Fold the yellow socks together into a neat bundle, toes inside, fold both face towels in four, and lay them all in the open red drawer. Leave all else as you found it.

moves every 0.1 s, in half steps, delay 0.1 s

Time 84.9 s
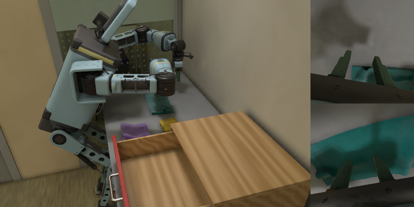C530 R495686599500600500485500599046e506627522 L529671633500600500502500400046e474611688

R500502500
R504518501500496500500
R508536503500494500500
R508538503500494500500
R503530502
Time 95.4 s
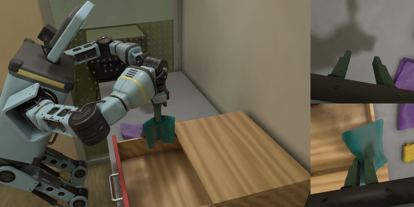C530 R498641463500600500474500597011e446606408 L480671579500600500510500401046e421611629

R512566452
R512564449
R513560445502500501500
R515554442504500501500
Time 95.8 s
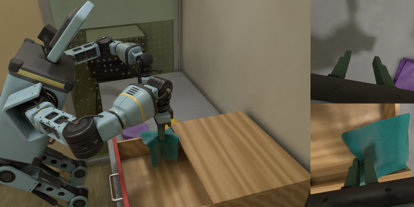C530 R501655452500600501474499597011e442612402 L480671579500600500510500401046e421611629

R517546436506500499500
R519538432507502500500
R519534430510502503500
R519534430510500503500
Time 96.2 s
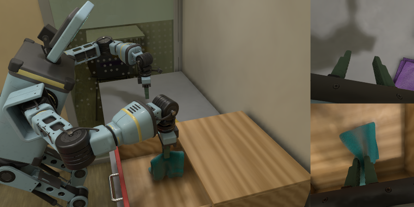C530 R504663439499600506475494597011e438616398 L480671579500600500510500401046e421611629

R518538431512500501500
R517542436513500502500
R517544436515500503500
R519544437515500503500
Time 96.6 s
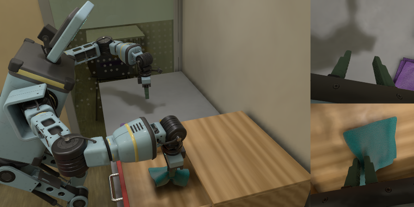C530 R508673422496598517475482595011e435620396 L480671579500600500510500401046e421611629

R516542440513500502500
R515540445510500500500
R515534449506500499500
R512528457502500501500
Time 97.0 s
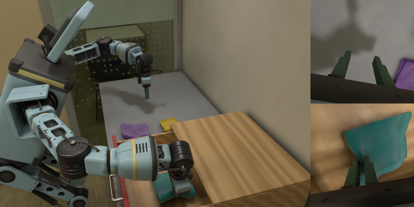C530 R512682410495597525475474593011e437624397 L480671579500600500510500401046e421611629

R508520469e513500512
R505512479
R503504490
hold
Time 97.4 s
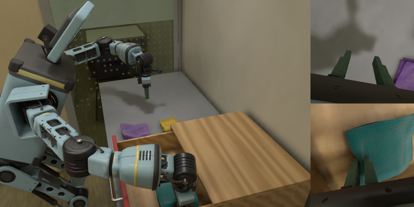C530 R513685405494597525475474593011e440624399 L480671579500600500510500401046e421611629

hold
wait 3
R500500500500500500540
R500500500500500500540
R500500500500500500539
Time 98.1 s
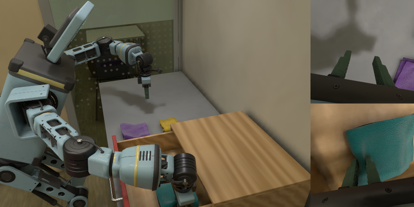C530 R513685405494597525475474593030e440624399 L480671579500600500510500401046e421611629

hold
hold
hold
hold
R501498498
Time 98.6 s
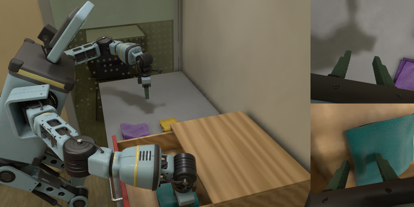C530 R513685405494597525475474593056e440624399 L480671579500600500510500401046e421611629

hold
R501496498
hold
R501492498
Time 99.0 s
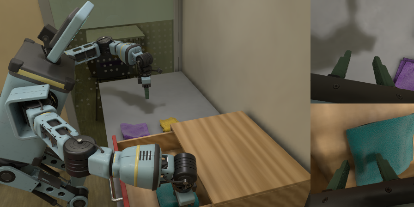C530 R513684405494597525475474593056e440624399 L480671579500600500510500401046e421611629

R500486497498500499500
R500470497492500497500
R500450500487500498500
R494436515488502499500
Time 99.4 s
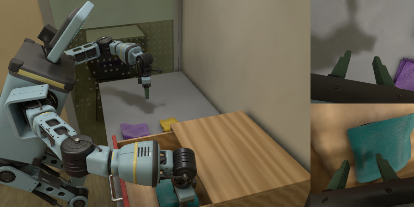C530 R513678404496598520475480595056e438622398 L480671579500600500510500401046e421611629

R484430535491502499500
R475426556
R468426571500500500500
R465432579502502501500
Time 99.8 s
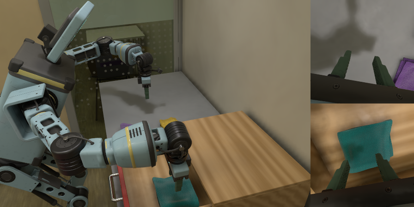C530 R508662415497599516476484596056e434618395 L480671579500600500510500401046e421611629

R463446585503502502500e491484496
R460464592504502501500e492486497
R457482600503502502500e496490499
R456496602503502502500
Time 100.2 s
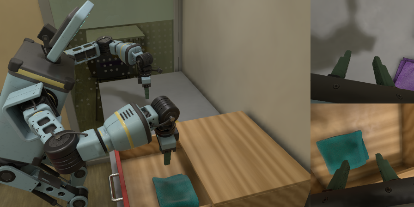C530 R500653435497598517478483596056e432615394 L480672579500600500510500401046e421611629

R456498604504502501500
R454500605504502501500
R454500605503502502500
R455500603503502502500
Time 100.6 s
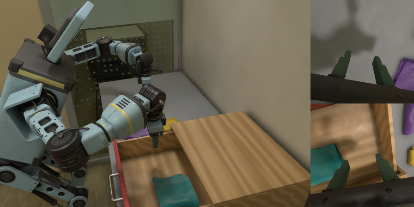C530 R491653455497598519479481596056e434615395 L480671579500600500510500401046e421611629

R455500606503502502500e530488527
R455504603503502502500e534484532
R456506599504502501500
R459524594504502501500
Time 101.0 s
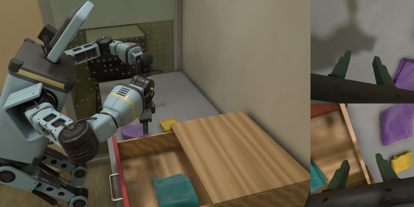C530 R480654480497598521481479596056e443612403 L480671579500600500510500401046e421611629

R463544585503502502500
R469564574503502502500
R472580566e532520538
R473586562503502500500e531522540
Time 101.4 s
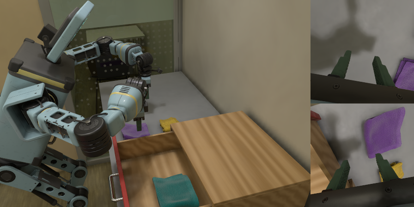C530 R473665496496597523483477596056e449614409 L480671579500600500510500401046e421611629

R473580557e529526541
R479564546
R485542531
R491524516
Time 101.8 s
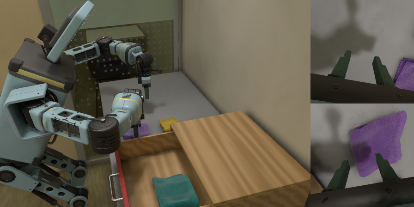C530 R468680507496597523483476596056e455619418 L480671579500600500510500401046e421611629

hold
hold
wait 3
R502500501
hold
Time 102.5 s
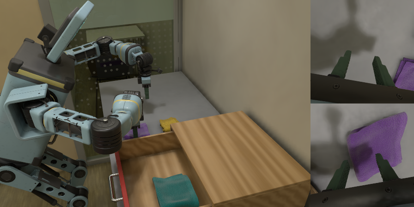C530 R468682508496597524483476596056e456621419 L480671579500600500510500401046e421611629

hold
hold
R500516500500502503500
R499540502
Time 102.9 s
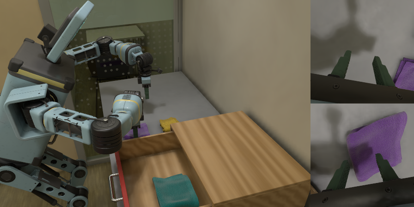C530 R468684509496597524484476596056e456622420 L480671579500600500510500401046e421611629

R499548502
R500540503
R500522500
R500510500
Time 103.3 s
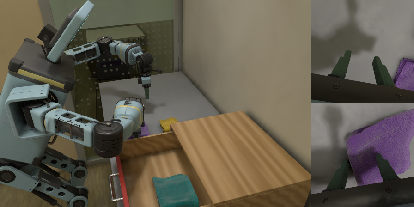C530 R468692509495597524484476596056e457626421 L480671579500600500510500401046e421611629

R499506502
R499508502
R499506502
R499506502
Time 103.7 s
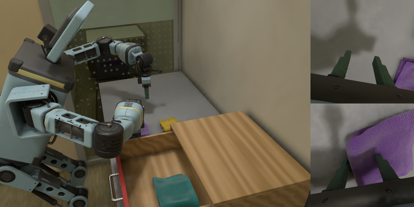C530 R468693509496597524484476596056e457626421 L480671579500600500510500401046e421611629

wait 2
R500506500500500500460
R500506500502500501460
R501506498502500501460
R501502496500500500490
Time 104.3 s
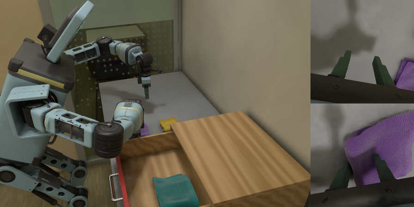C530 R468694509496597524484475596034e457627421 L480671579500600500510500401046e421611629

R499502494499500502490
R500504493499500502490
R501504496500500500490
R501504496498500499490
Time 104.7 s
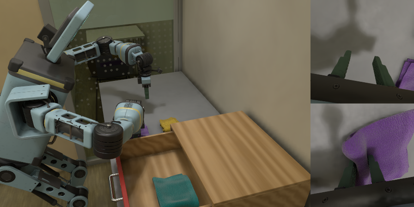C530 R468693508495597525484475596018e456627420 L480671579500600500510500401046e421611629

R501504496497500500490
R500502497499500502491
R500502497499500502491
R500502497498500499492
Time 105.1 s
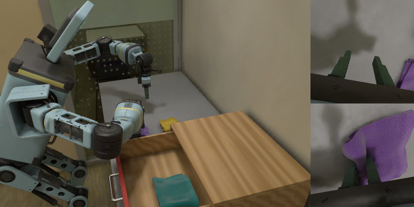C530 R468693508495597525484475596017e456627420 L480671579500600500510500401046e421611629

R501504498498500499500
hold
hold
hold
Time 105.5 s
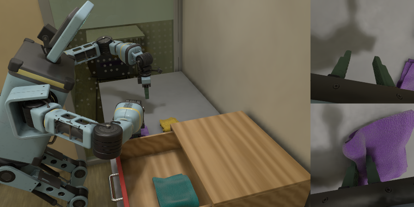C530 R468693508496597525484475596017e456627420 L480671579500600500510500401046e421611629

R502488497497500500500
R504470495494500501500
R506446495491500499500
R506424495490500497500
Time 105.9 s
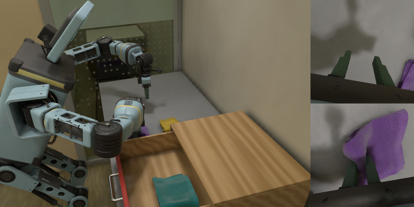C530 R469686507496598521484479596016e457623420 L480671579500600500510500401046e421611629

R510412493488500496500e505446511
R514410491487500498500
R525414486487498498500
R534422480487494498500
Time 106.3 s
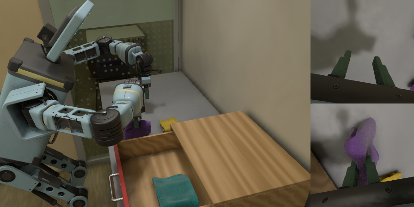C530 R472667505498599512483488598016e457613423 L480671579500600500510500401046e421611629

R546426474488494496500
R556430471490492497500
R557434469490492497500
R553440472490494497500
